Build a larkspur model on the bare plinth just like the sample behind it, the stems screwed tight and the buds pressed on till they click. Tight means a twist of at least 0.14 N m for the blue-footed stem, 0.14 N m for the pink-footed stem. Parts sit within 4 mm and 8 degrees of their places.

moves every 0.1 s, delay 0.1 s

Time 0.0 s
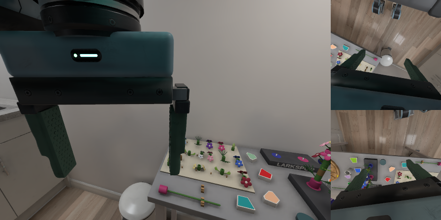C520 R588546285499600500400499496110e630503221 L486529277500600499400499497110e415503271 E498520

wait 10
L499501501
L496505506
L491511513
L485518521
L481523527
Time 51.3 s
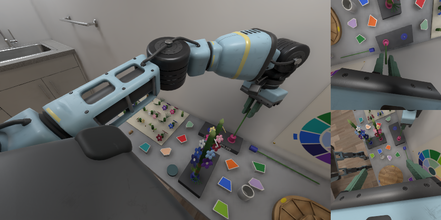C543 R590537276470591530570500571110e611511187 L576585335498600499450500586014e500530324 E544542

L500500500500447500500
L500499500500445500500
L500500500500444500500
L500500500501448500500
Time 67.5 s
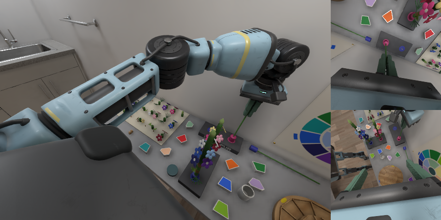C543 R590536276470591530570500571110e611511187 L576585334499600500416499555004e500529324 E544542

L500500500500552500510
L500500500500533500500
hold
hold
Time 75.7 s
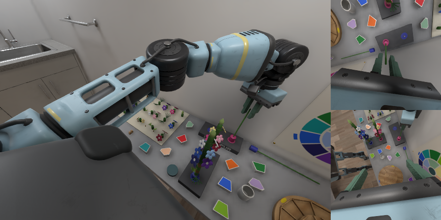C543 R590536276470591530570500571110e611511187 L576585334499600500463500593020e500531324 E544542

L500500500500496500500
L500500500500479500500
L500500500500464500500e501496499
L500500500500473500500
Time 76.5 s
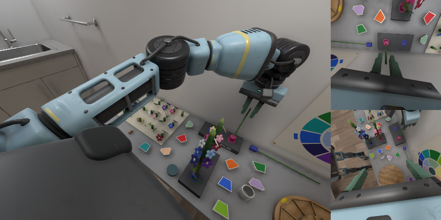C543 R590536276470591530570500571110e611511187 L576585334499600500431499572020e500530324 E544542

R498519513502501502460 L500482500500500500505
R497530520503501503460 L498474500499498500500
R496537524504501504460 L494474502499495501500
R495543528505501505464e505520512 L486484505498489501500
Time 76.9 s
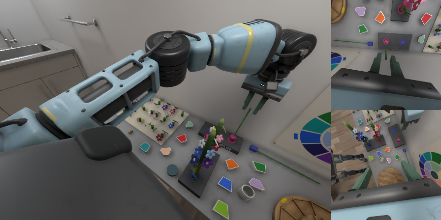C542 R589545282467588533571500571069e613517191 L575577334499600499429500571025e499525323 E544542

R494544530505502505500 L481499506496484502500
R494545531505502504500 L478508507496482502500
R495545530505502505500 L478510507496482502500
R495544530506502505500 L478509507496481502500
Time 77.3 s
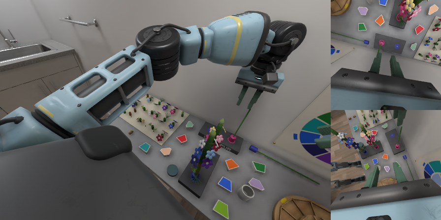C543 R586565295462584540572500569040e614528198 L567577337497600494415500553025e491526329 E544542

R495545530506502505500 L478509507495481502500
R495545530505502504500 L478509507496482501500
R495544530505501504500e494527522 L479508507496482501500
R495544530505501505500 L479508507496482501500
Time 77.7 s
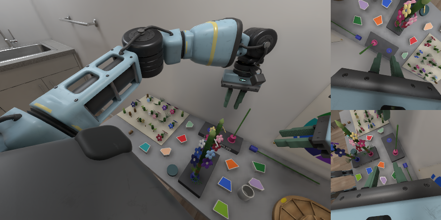C543 R584585308457577547574501567040e612541207 L558580340497599488404501527025e481527336 E544542

R495545530506502505500 L479509507496482501500
R495545530506502504500 L480509507495482501500
R495543530505502504500 L480509507495482500500e474502510
R496539527505502504500 L479509507496482499500
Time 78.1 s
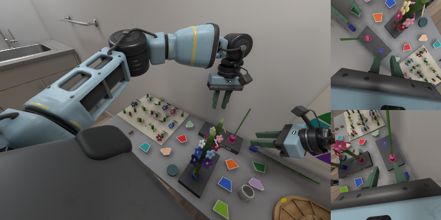C543 R581605321453570553575501566040e607556217 L549584343500598481400500499025e471529341 E544542

R496533523504502504500 L479508507496482499500
R498525517503501503500 L480508507496481499500
R499515512 L480508507496481499500
R500507506501501500500 L480509507495482499500
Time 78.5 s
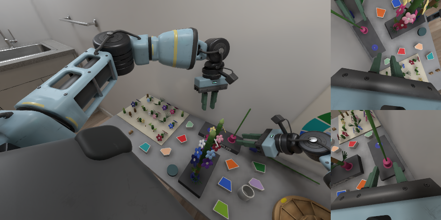C543 R580618330450565557577502564040e600566224 L540588346508597477404501471025e458531344 E544542

R499502502501501500500 L480509508495482499500
L481509509496482498500
R501500499 L481508509497482498500
L482508510497482498500
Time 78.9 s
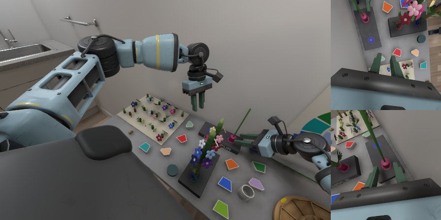C543 R580619331450564558577502564040e599567224 L531592350517595474416500446025e445534346 E544542

L483509512497482497500
L484509513497482497500e475502499
L484508514497482497500e476503498
L485507515497481497500e475504497
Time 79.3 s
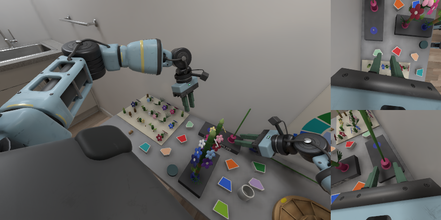C543 R580619330450564558577502564040e600567223 L524595355527593477434500425025e434536345 E544542

L486508516498481496500
L487509518498482496500
L487509519498482496500
L488509520498482496500
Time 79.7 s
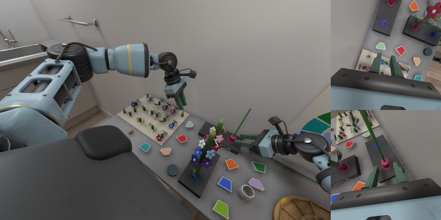C543 R580619330450564558577502564040e600567224 L519599361537591482454501411025e427538344 E544542

L488508520499482496500
L488508521499482496500
L488509520499482496500
L488509521500481496500
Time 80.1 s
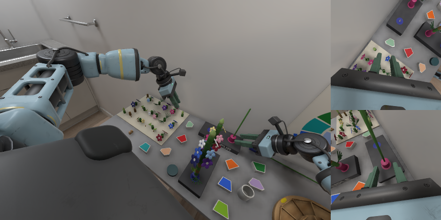C543 R580619330450564558577502564040e600567224 L513603371547588493484501401025e417541342 E544542

L488508521500481496500
L488508521500482496500
L487508522501482496500
L487508522501481496500
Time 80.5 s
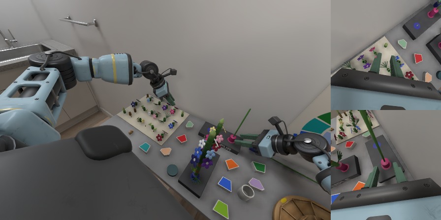C543 R580619330450564558577502564040e600567224 L508606379552586505508501400025e413543340 E544542

L487508522501481496500
L487508522502482496500
L486509522502482496500
L486509522502482496500e495499498
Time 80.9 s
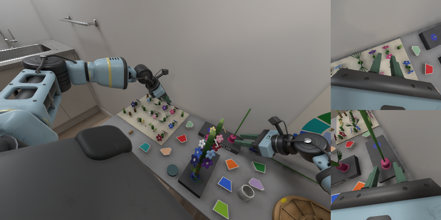C543 R580619330450564558577502564040e600567224 L502610389553582523539502408025e409545338 E544542

L486508522502481496500
L486507522503481496500
L486508521503482496500
L486508521502482496500
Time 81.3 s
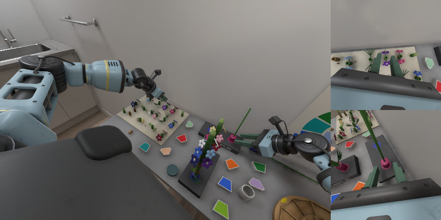C543 R580618330450564558577502564040e600566223 L495613399548578541563502422025e407545337 E544542

L487507520502483497500
L490506515501487498500
L493503509501491498500
L496502504
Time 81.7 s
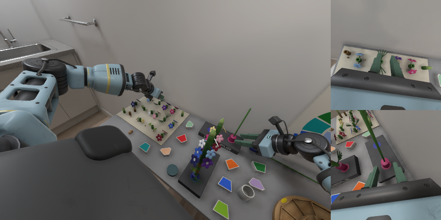C543 R580619330450564558577502564040e600566223 L491616406541575552578500438025e408546338 E544542

hold
L500500501
hold
R499501501
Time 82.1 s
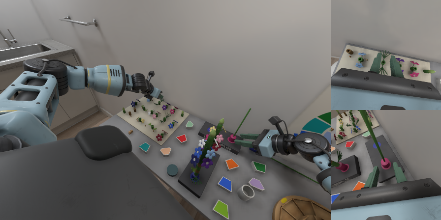C543 R580619330450564558577502564040e600566223 L490616407541574554579500439025e408547338 E544542

R495506506
R490511512
R488512513 L500500500
R490510510
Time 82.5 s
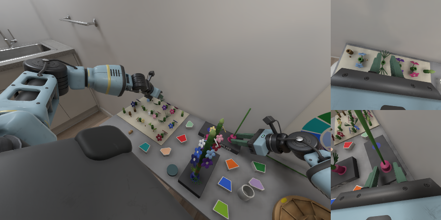C543 R577622334450564558577502564040e597568226 L490616407541574554579500439025e408547338 E544542

R495506506
hold
hold
R501500500500500500460
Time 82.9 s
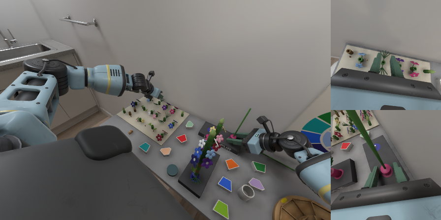C543 R575624336450564558577502564040e593570230 L490616407541574554579500439025e408547338 E544542

hold
hold
R500500500
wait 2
R501500500500507499500
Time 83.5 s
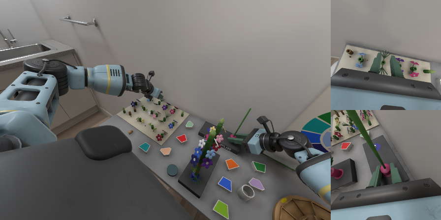C543 R575624336450564558577502564024e593570229 L490616407541574554579500439025e408546338 E544542

R501500501500514499500
R502500501500517500500
R502500500500518500500e511478495
R501500500500517500500
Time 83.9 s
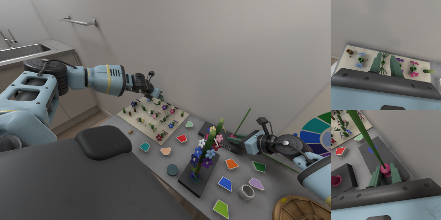C542 R575624336464565567588501547024e599564226 L490616407541574554579500439025e408546338 E544542

R501501500500516500500
R502501500500513500500
R502501499499509500500
R502501498499506501500e494476509
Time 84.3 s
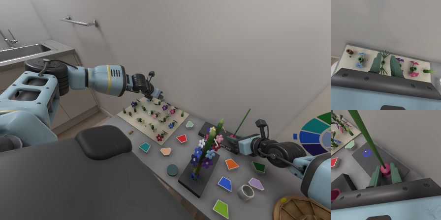C542 R576624337479564574596501526024e598549231 L490617407541574554579500439025e408547338 E544542

R501502497498506501500e498492503
R501502497498507500500e502503498
R500503498499510500500e506517492
R500502498499514500500
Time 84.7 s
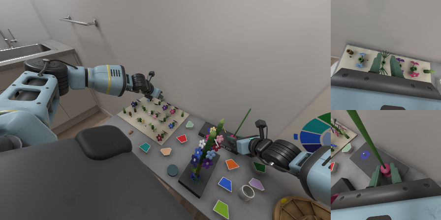C543 R576624337485565575598501519024e597547231 L490617407541574554579500439025e408547338 E544542

R500502498499517500500
R501502498499517501500
R501502498499517501500
R501502498499518501500
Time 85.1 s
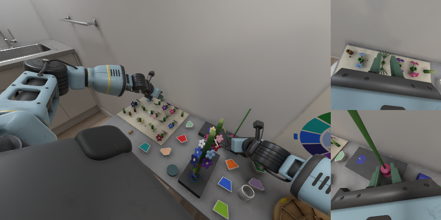C543 R577624337506565576600500492024e598561227 L490617407541574554579500439025e408547338 E544542

R501502499499518501500e491511507
R500502499500518501500
R500501498500513501500
R500501499499506501500
